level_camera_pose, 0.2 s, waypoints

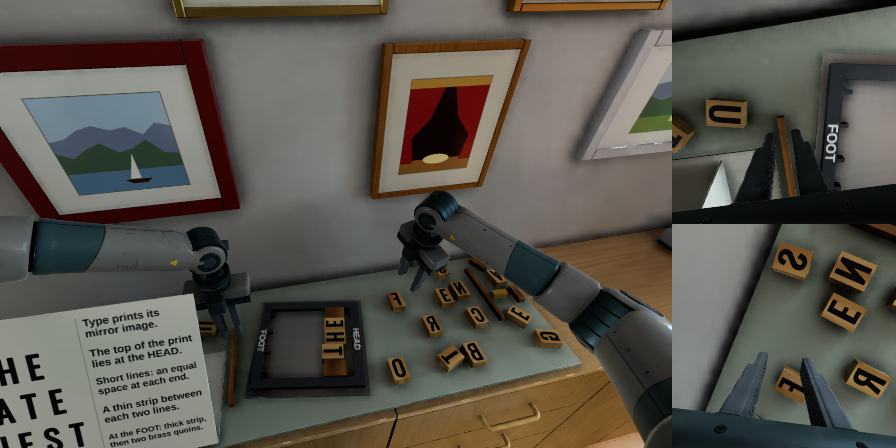R 198 638 571, -4 98 17, 47 17 -87, 44. L -244 660 427, 0 100 0, 98 0 20, 22. Base. Camera 718, 0 62 78, 100 0 0
R550660393496598517547517413044 L439665357500600500598500520022 B500500500

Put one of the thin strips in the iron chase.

R564660399496599516516517403044
